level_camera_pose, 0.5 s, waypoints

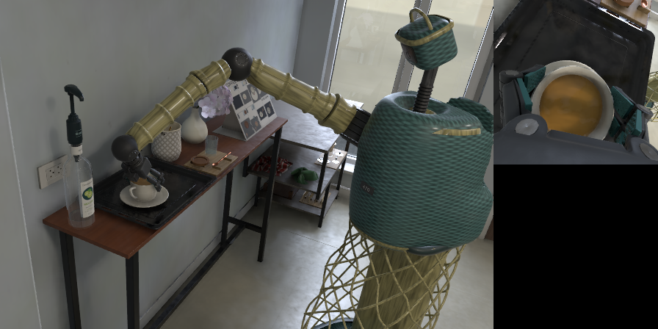R -284 809 1397, 18 82 55, 96 -1 -29, 99. Base. Camera 1878, 4 45 89, 100 -10 0
R429702599518582555596499471099 B500500500

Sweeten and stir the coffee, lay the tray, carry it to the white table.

R428694597508582557599499487089
